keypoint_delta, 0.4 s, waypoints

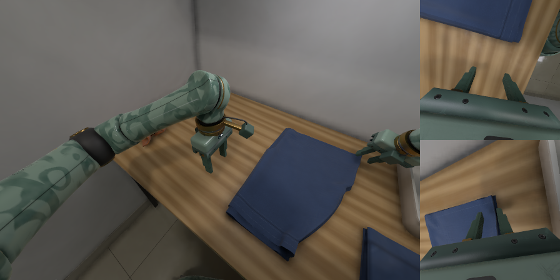R 540 425 312, 6 92 38, 76 21 -61, 30. L 19 368 256, 12 99 -8, -60 1 -80, 60. Base. Head 7 47. Camera 1259, 0 74 68, 100 0 0

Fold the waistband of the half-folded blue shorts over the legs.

R471452494516508489501506473 L500500500 B500500500
